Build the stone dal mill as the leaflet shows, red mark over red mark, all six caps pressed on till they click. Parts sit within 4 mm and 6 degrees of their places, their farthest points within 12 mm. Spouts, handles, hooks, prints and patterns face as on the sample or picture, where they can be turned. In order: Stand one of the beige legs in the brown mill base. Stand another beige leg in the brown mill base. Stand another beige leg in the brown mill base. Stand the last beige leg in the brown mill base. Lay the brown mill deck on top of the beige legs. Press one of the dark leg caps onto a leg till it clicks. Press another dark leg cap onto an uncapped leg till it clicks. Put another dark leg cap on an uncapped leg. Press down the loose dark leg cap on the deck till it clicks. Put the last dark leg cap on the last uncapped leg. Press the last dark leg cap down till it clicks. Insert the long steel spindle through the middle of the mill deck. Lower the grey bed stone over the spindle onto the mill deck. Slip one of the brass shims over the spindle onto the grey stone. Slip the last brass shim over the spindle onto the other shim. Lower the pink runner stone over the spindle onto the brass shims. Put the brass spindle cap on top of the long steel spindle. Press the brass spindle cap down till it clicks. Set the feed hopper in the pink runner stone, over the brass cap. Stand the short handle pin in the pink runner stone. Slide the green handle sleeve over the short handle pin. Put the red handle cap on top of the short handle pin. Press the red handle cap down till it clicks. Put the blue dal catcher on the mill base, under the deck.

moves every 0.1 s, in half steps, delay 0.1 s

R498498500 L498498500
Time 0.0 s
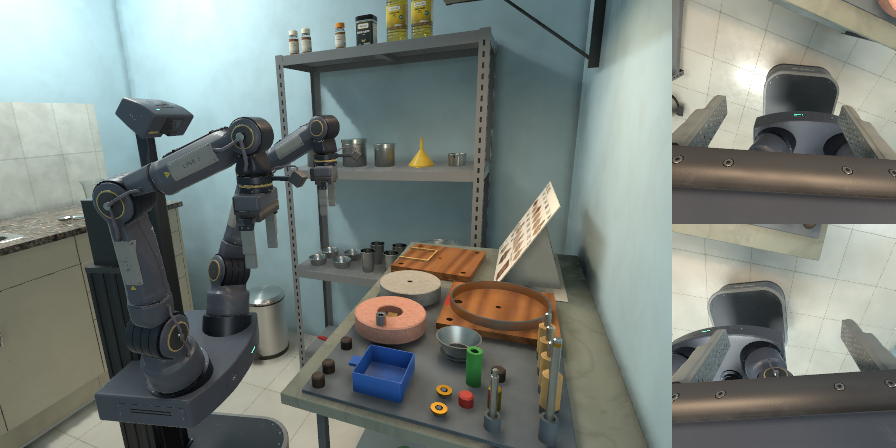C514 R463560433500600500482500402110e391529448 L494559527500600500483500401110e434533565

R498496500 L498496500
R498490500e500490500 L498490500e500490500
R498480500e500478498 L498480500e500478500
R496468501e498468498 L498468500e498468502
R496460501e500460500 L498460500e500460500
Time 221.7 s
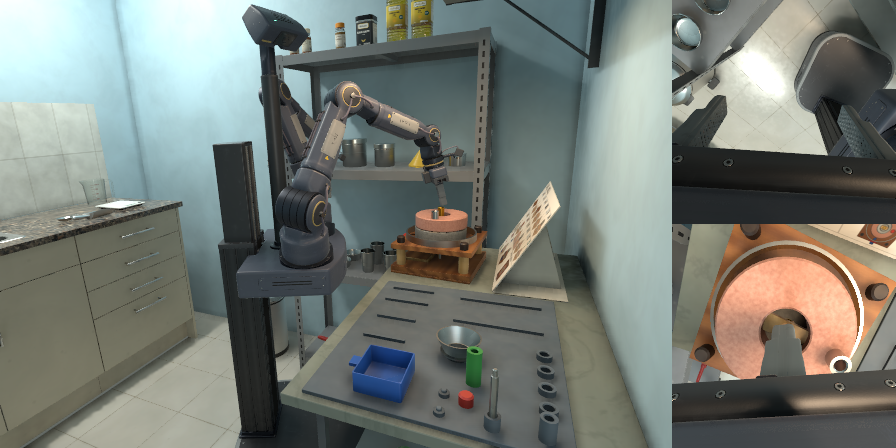C514 R590569571525597499498499400000e508483542 L488573662500600500528500404110e451473607

R497506499
R499508498
R499514498
R499524498
R496536498501500502500
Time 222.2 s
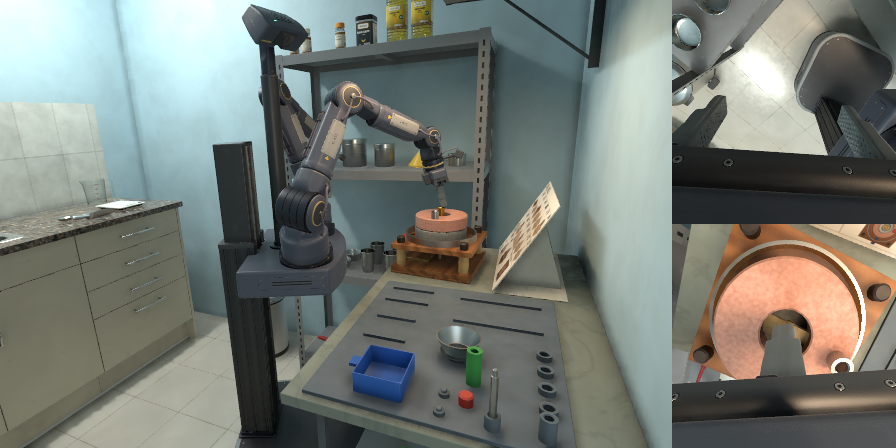C514 R590570571526597499498500400000e509483543 L488573662500600500528500404110e451473607

R498542497
hold
R498542497
hold
hold
R498532497
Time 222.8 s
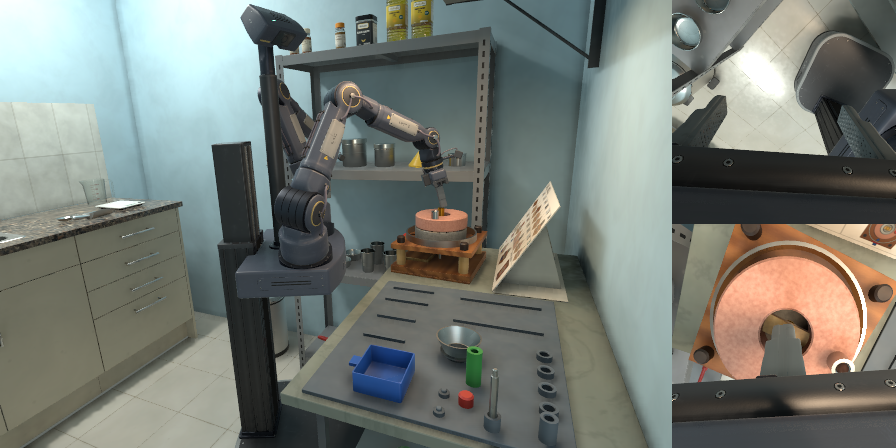C514 R590570571527596500498501400000e509483543 L487573662501600500528500404110e451472607

R498520497
R498510497
R498498497
R498488497
R497476495
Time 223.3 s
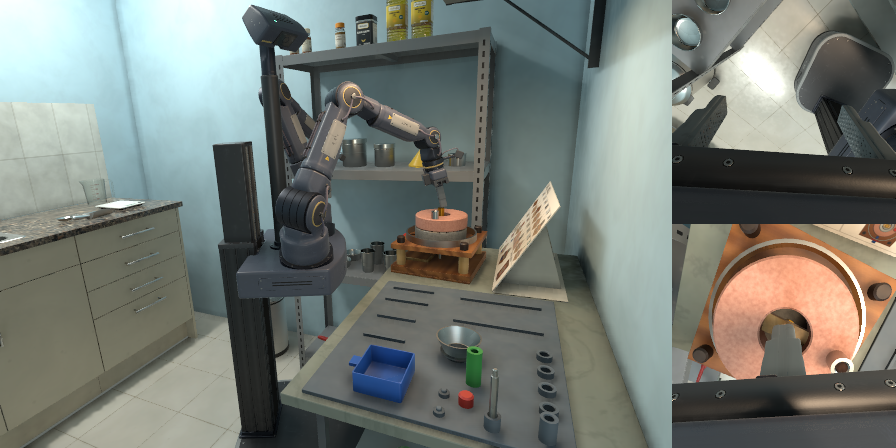C514 R590570571525597499498500400000e509483542 L488573662500600500529500404110e451473607

R495460484
R493448467501502502540
R486454438499504503540
R480468409499506506540
R475486395499508506540e477474446
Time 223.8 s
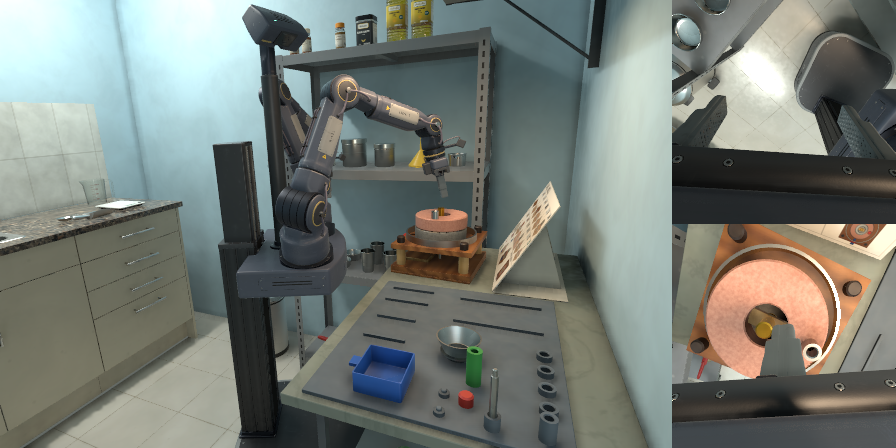C514 R588560562524597499496500400000e506479536 L488573662500600500528500404110e451473607

R477498389502508506540e480478446
R476510387502510506540
R477514389502510506540
R475520390499508506540
R475524390499508506540
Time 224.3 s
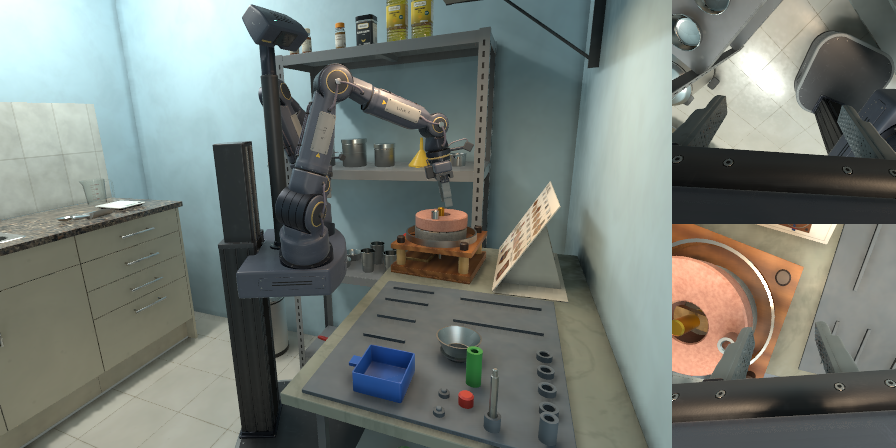C514 R583561534519598499489501401066e501473522 L488573662500600500528500404110e451473607

R475528395499508506536
R475532395502508506500
R478534398500508504500
R478536395500508504500
R478538398500508504500
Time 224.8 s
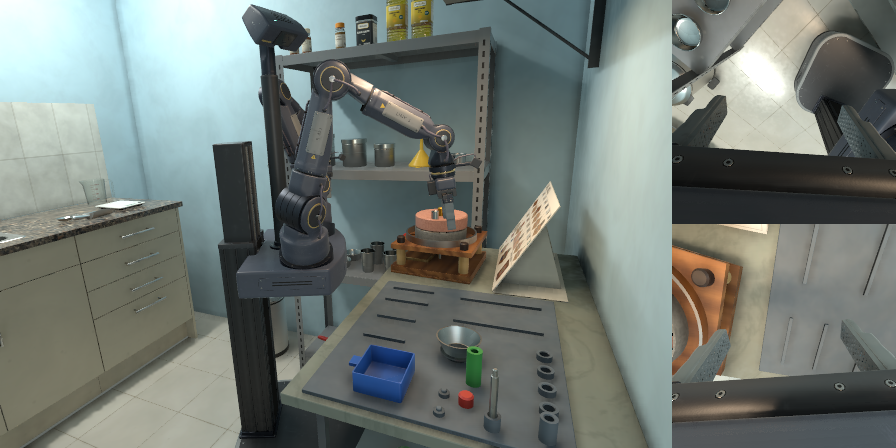C514 R577569507514599498482500402109e500472509 L488573662500600500528500404110e451473607

R477542396502508506500
R478542398500508504500e524510475
R477542401500506504500
R477542401499506506500
R478544398502508506500
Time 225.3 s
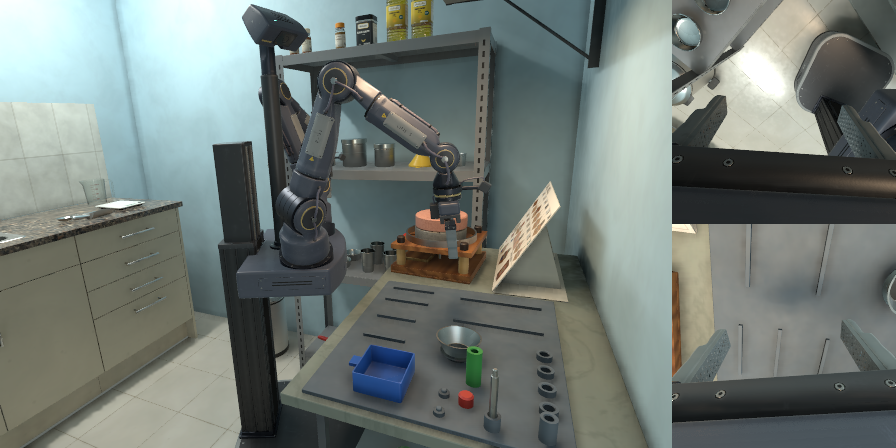C514 R571580481509600498476500403109e505474500 L488573662500600500528500404110e451473607

R479542397500508504500
R478542398500508504500
R478540398500508504500
R477540401500508504500
R476538399500508504500
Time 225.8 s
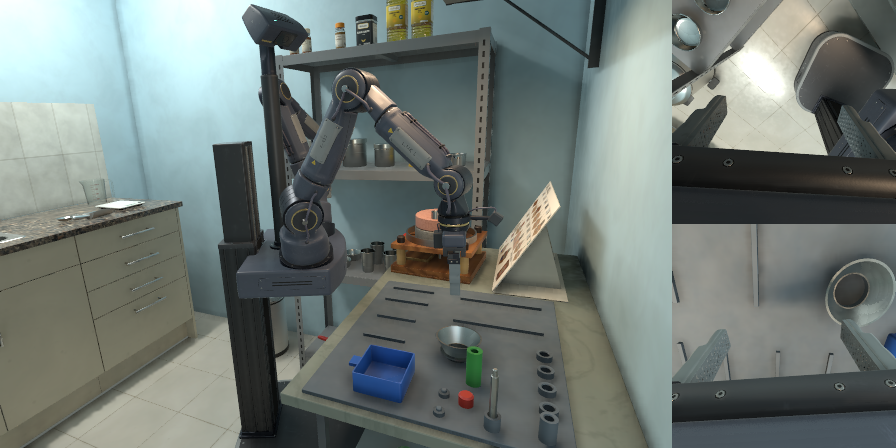C514 R566591454504600499469500405109e514480490 L488573662500600500528500404110e451473607

R477536401500508504500
R482534416502506503500
R484534434502504503500
R490530462
R495524482498502501500
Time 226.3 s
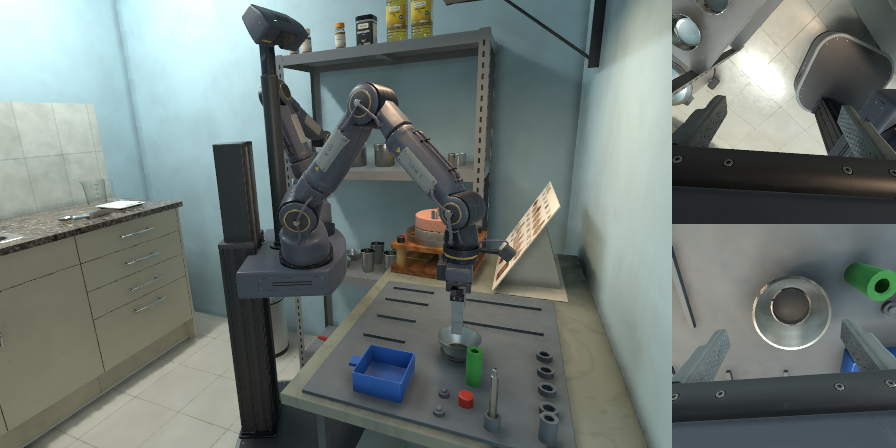C514 R561601433500600501464501407109e522489478 L488573662500600500528500404110e451473607

hold
R498502501
R498498501
hold
hold
hold
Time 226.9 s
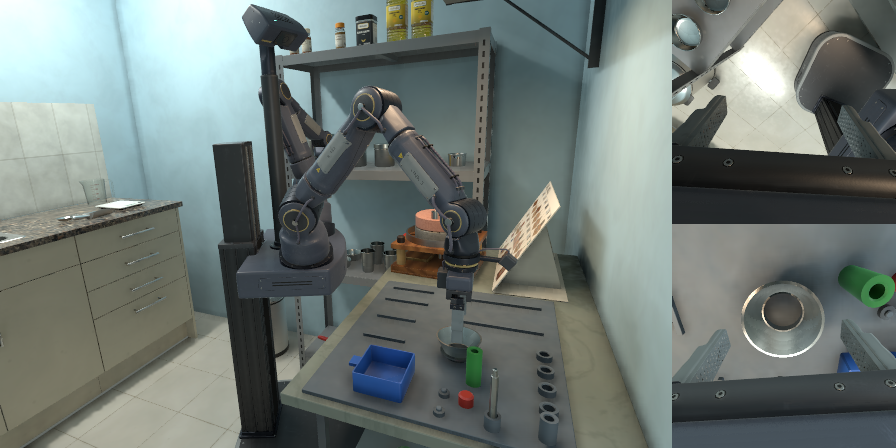C514 R561603431500600500463500407109e524492476 L488573662500600500528500404110e451473607

R499498503
R498498504
hold
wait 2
R500508500
R500520500
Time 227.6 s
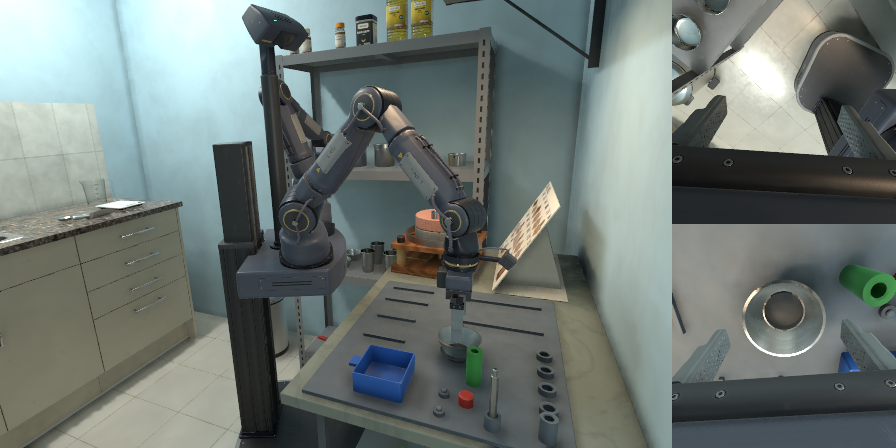C514 R561603432500600500463500407109e524491477 L488573662500600500528500404110e451473607

R500532500
R500536500e520520494
R500530500e517518496
R498520501e510512496
R498510501e505506497
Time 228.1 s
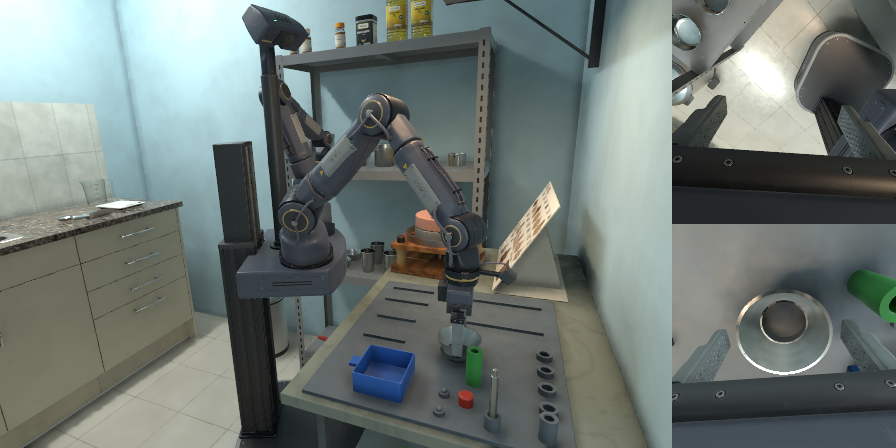C514 R561611432500600500463500407109e528496475 L488573662500600500528500404110e451473607

Re502502499
hold
R498498501502500499460
R498498501502500499460
R498498501500500500460
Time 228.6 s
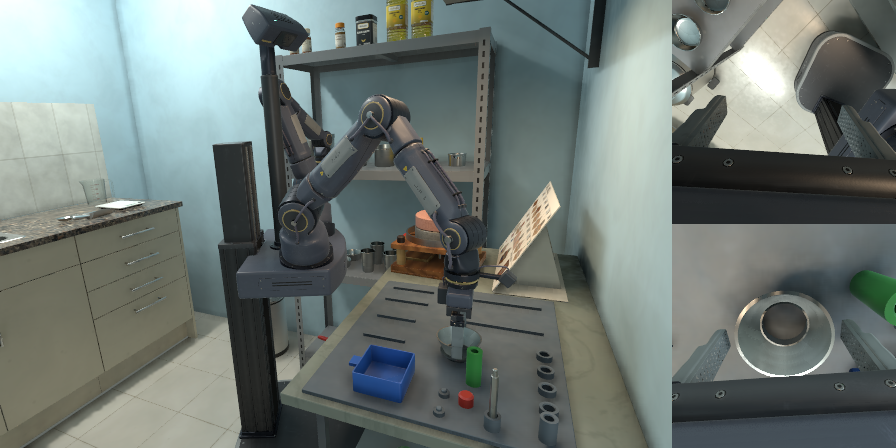C514 R561612432500600501463501407109e529496474 L488573662500600500528500404110e451473607

R498498501
R498498501500500500460
R498498501500500500490
R498496501499500498490
R498488501499500498490
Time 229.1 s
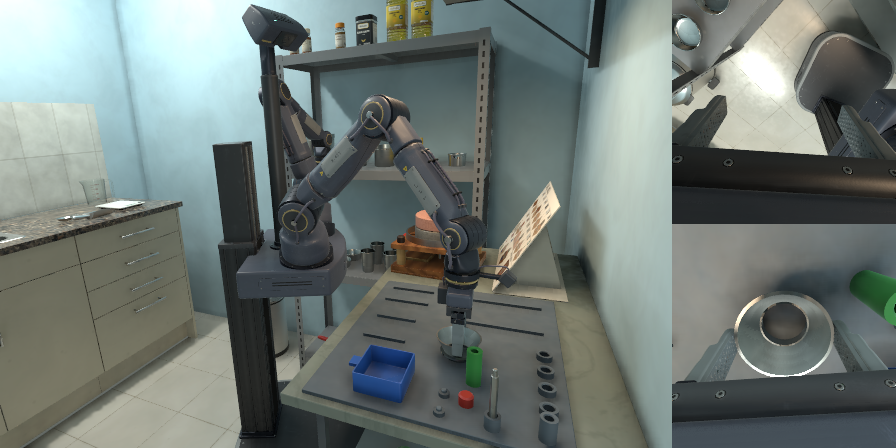C514 R561612432500600500463500407091e529496474 L488573662500600500528500404110e451473607

R498476504
R501458513
R504442528500498500500
R509436556500496500500
R514440581500494500500
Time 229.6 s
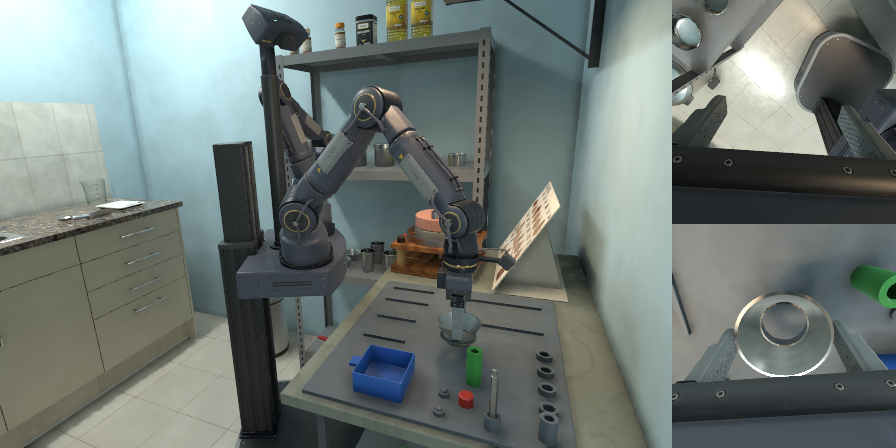C514 R562603436501600500464500407091e525491478 L488573661500600500528500404110e451473607

R515446595501494502500
R517448598501492502500e472462556
R515446595500492500500
R516444596500492500500
R515442595500494500500
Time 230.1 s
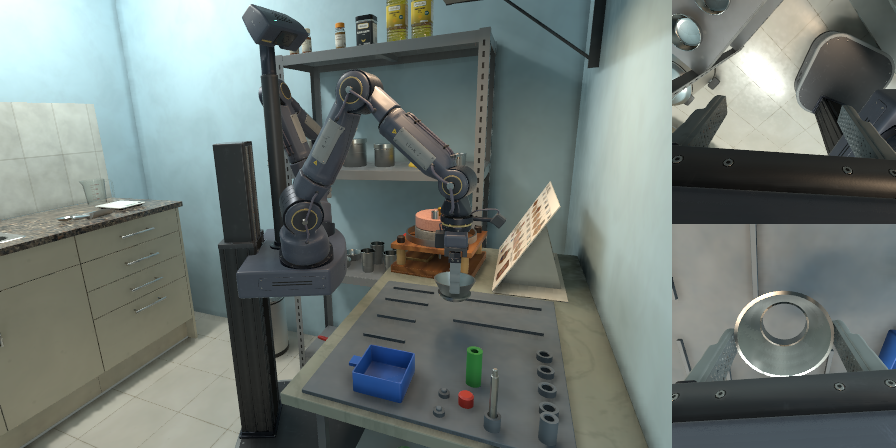C514 R567589460501600500470500405091e516481491 L488573662500600500528500404110e451473607

R515442595501494502500
R516442592501494502500
R517440594500492500500
R516440592500492500500
R517440594502492499500e477490531
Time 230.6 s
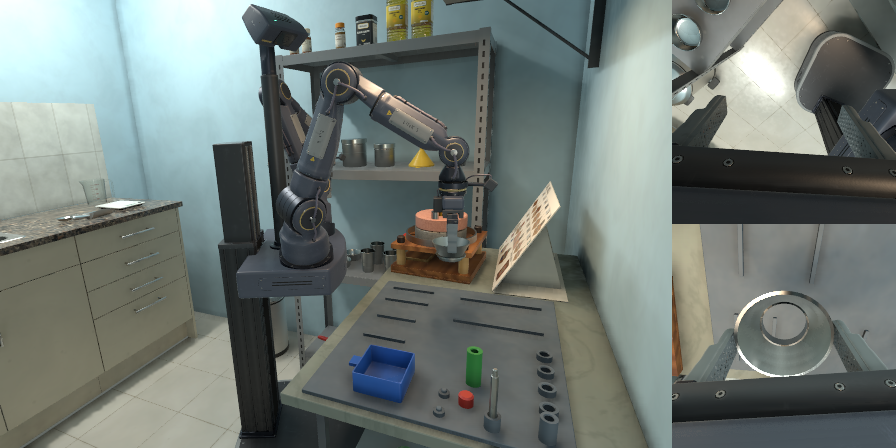C514 R571574484500600499476500403091e507475500 L488573662500600500528500404110e451473607

R517440594502492499500
R515444595500494500500
R515448595500494500500
R516450596501492502500
R519450600501492502500
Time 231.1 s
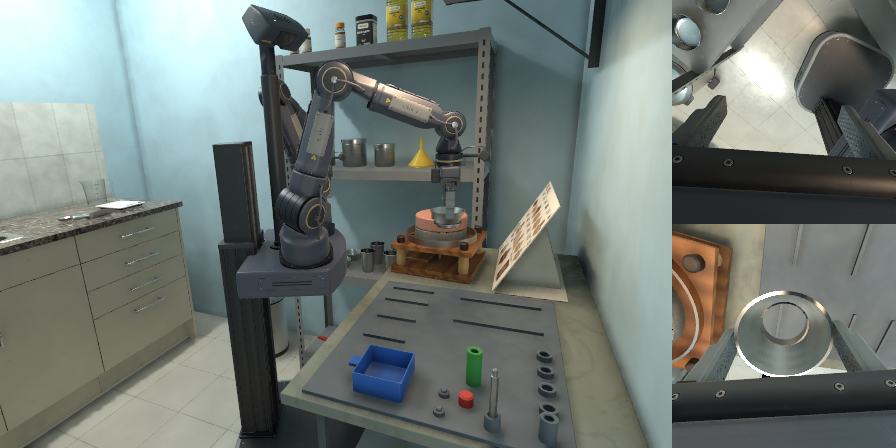C514 R576560508500600500482500402091e502473507 L488573662500600500528500404110e451473607

R520456601500492500500
R518464602500492500500
R518470602502492499500
R518478607502492499500
R520486606500492500500e523520561
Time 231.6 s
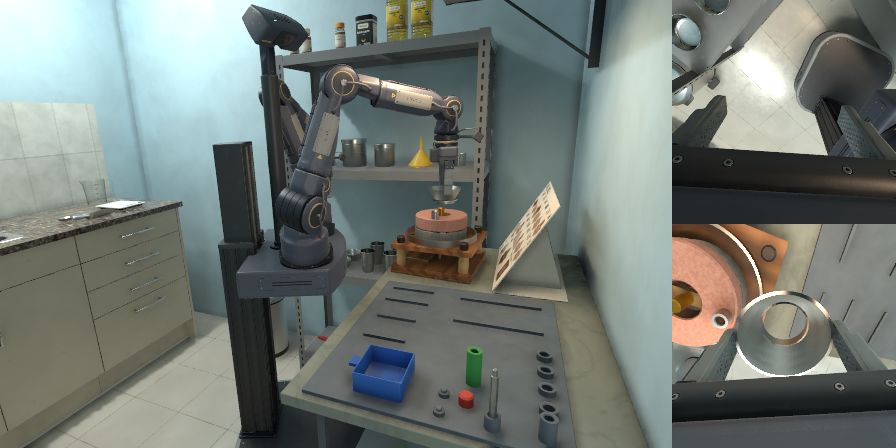C514 R581550535500600500489500401091e505474518 L488573662500600500528500404110e451473606

R519498609500492500500e528526565
R519508604502492499500e528530563
R517520598502492499500e529532557
R515530587502494499500
R511538569500494500500
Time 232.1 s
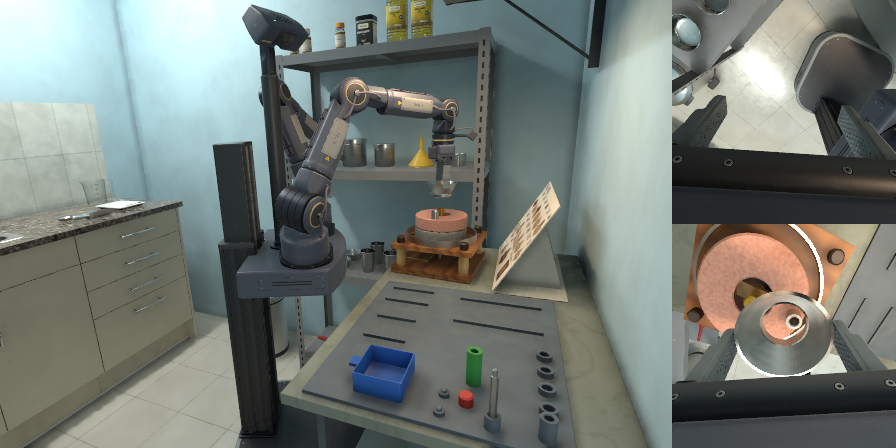C514 R586552562500600500496500400091e512481534 L488573662500600500528500404110e451473606

R507540548
R503532524
R501524509
R497512499
hold
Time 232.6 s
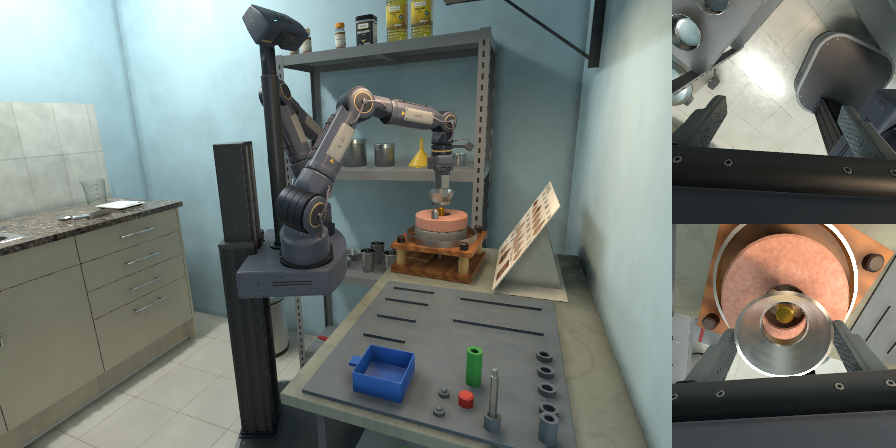C514 R588560571500600500498500400091e517487541 L488573662500600500528500404110e451473607

hold
R499496498
hold
R499500498
R500508496
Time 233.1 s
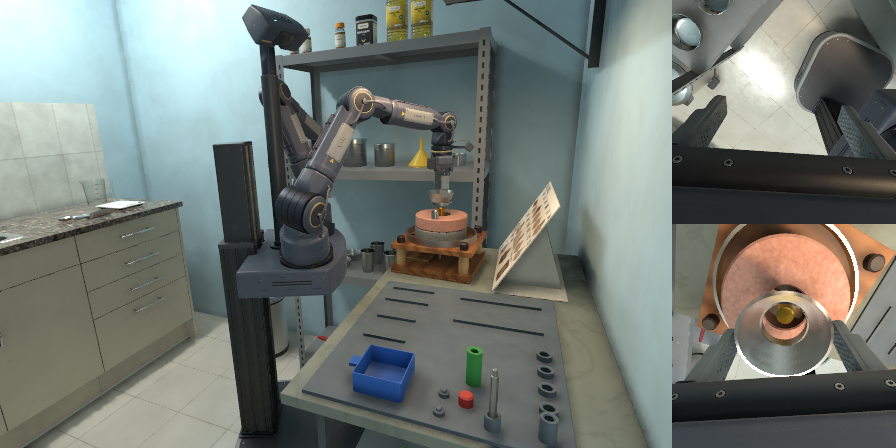C514 R588561571500600500498500400091e517487541 L488573662500600500528500404110e451473607

R501516494502500499500
R500524493
R501526494503500501500
R500522496
R501516497
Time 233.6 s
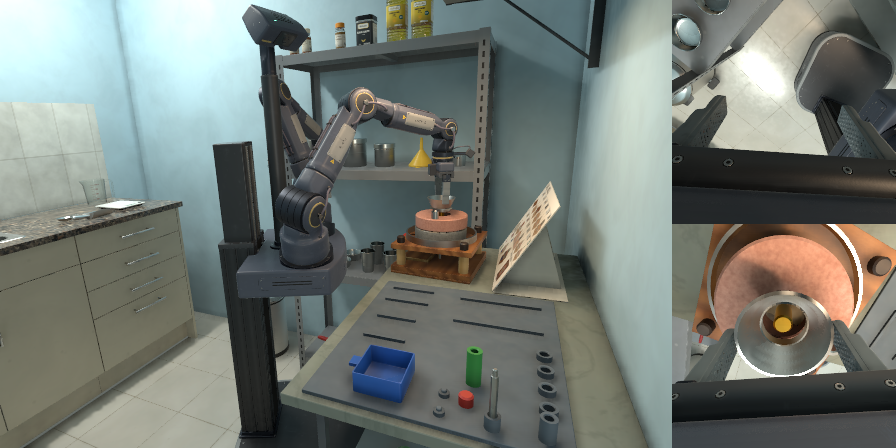C514 R588566571499600501498501400091e518487541 L488573662500600500528500404110e451473607

R497514499
R496514498
R497512499
R497510499
R497508499
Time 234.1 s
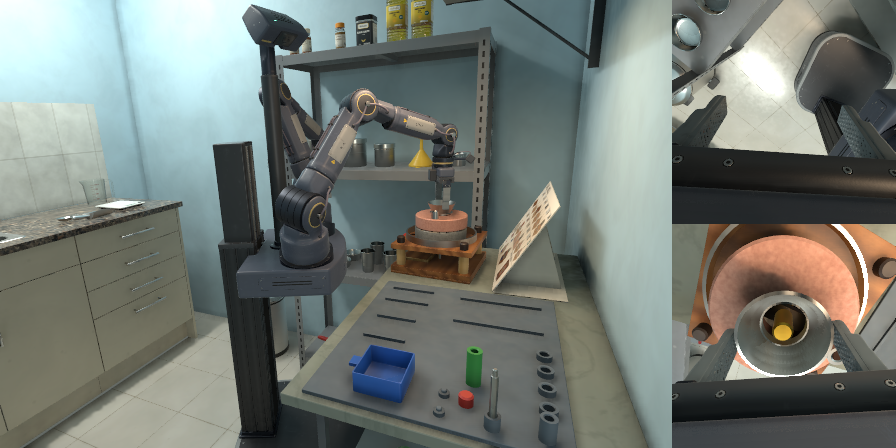C514 R588570571499600501498501400091e519488542 L488573662500600500528500404110e451473607

hold
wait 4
R498498497
R497498495
hold
hold
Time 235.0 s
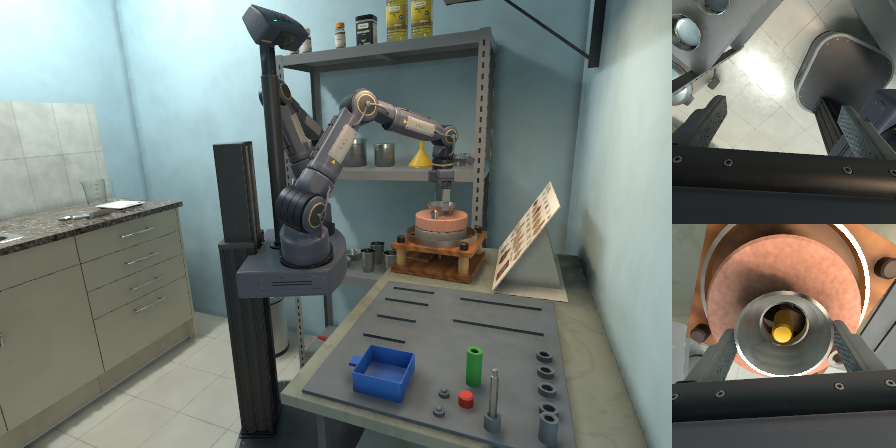C514 R588571571500600501498501400091e519488542 L488573662500600500528500404110e451473607

R498498497500500500513
hold
hold
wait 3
R497498499
R497490499
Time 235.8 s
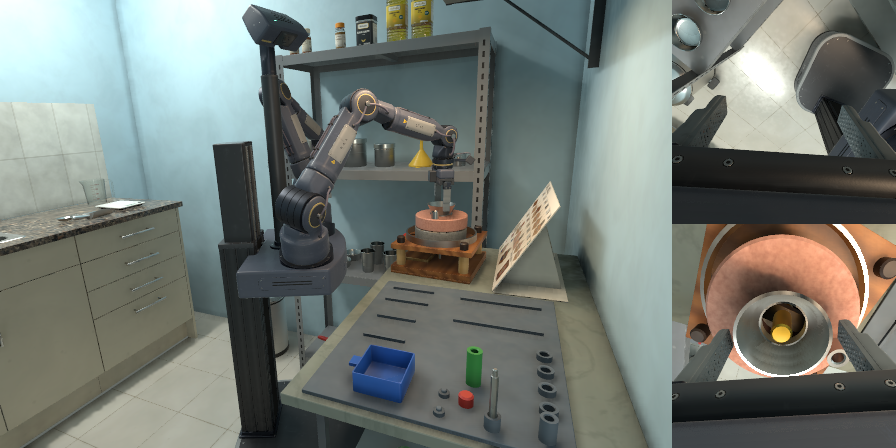C514 R588571570500600501498501400104e519488541 L488573662500600500528500404110e451473607

R498476497
R498456489
R495442477
R489448450500502500500
R485464421500506500460
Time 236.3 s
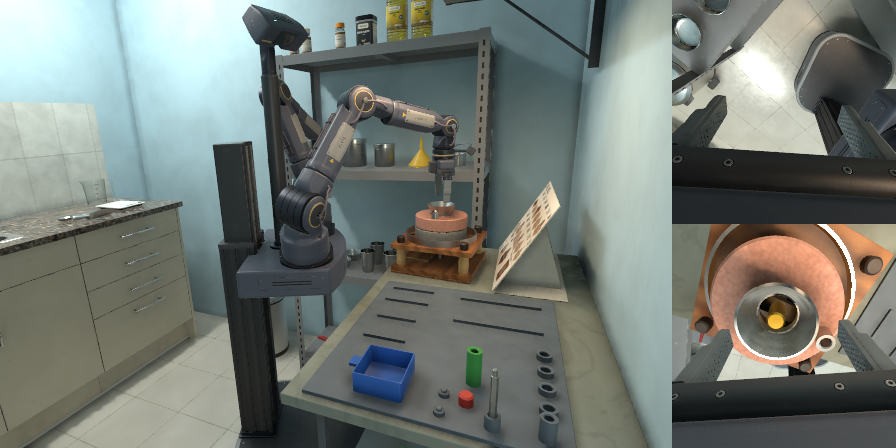C514 R588562567500600501498501400104e517486539 L488573662500600500528500404110e451473607

R483484402500508500460
R481494389500508500460e472470449
R480500387498506501500
R482502386498508501460
R481506389500508500460
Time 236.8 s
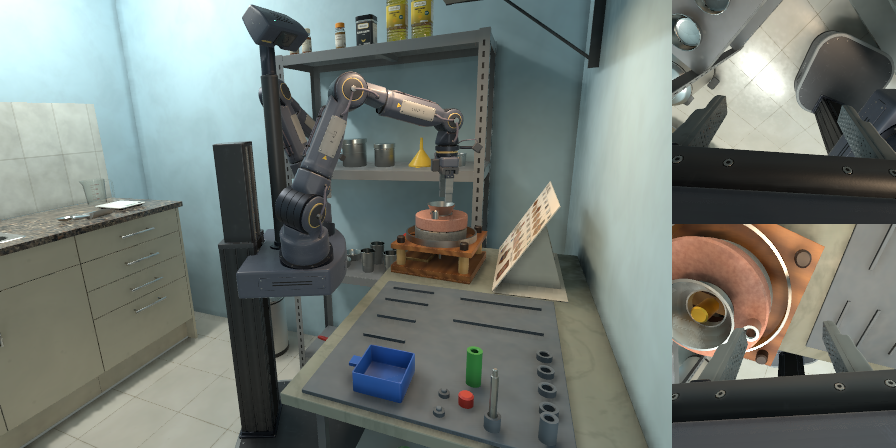C514 R584559542500600501492501400067e511478526 L488573662500600500528500404110e451473607

R481508384500508500466
R481508389500506500500
R481510389497508499500
R481512389497508499500
R482512390500508500500e492496462
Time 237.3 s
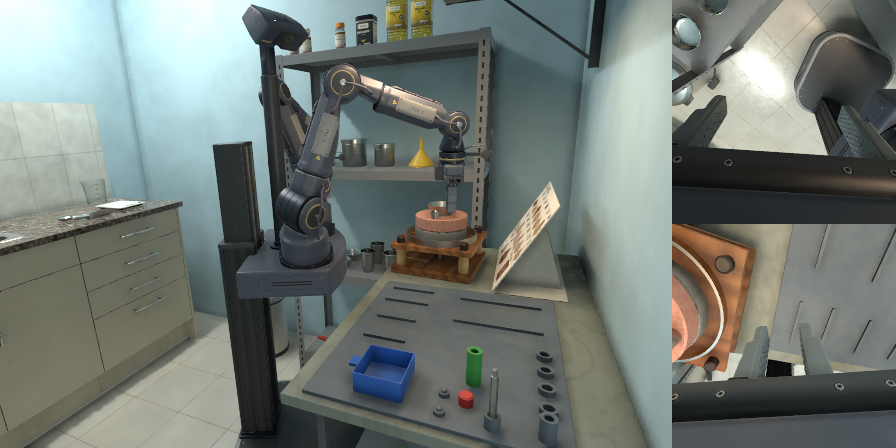C514 R579561513500600501485501401030e506474512 L488573662500600500528500404110e451473607

R482512390500508500500
R481514391500508500500
R481516391498506501500
R481516389498506501500
R483516392499508498500
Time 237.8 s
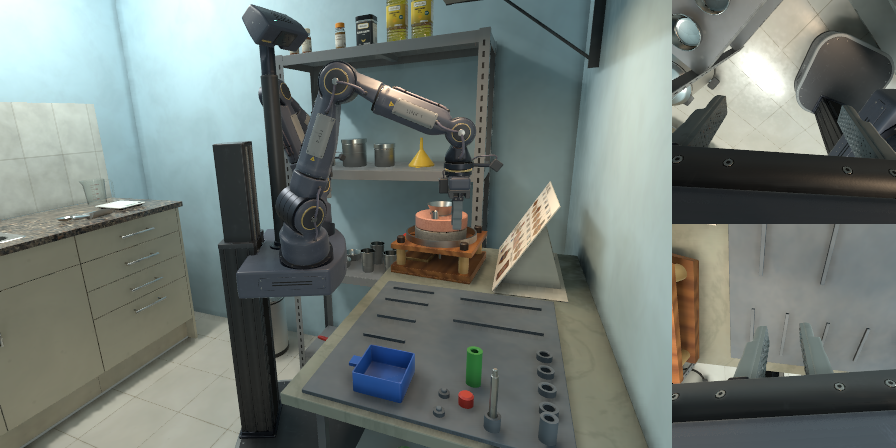C514 R575565484499600501479501402030e505474501 L488573662500600500528500404110e451473607

R483516392499508498500
R482518390499508498500
R481518389500508500500
R482518390500508500500
R482518393498508501500e534522471
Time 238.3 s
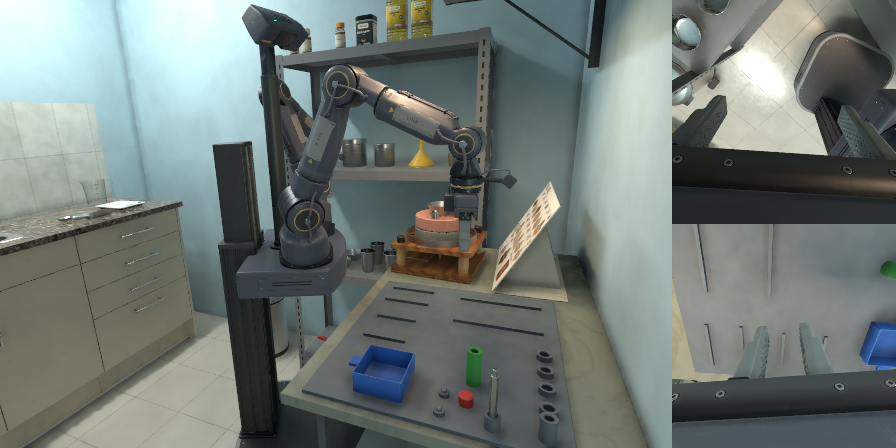C514 R570570456500600501472501404030e509477492 L488573662500600500528500404110e451473607

R482518393497506499500e534526469
R482518390499506498500
R482518390500508500500
R482518390500508500500
R483518395499508498500
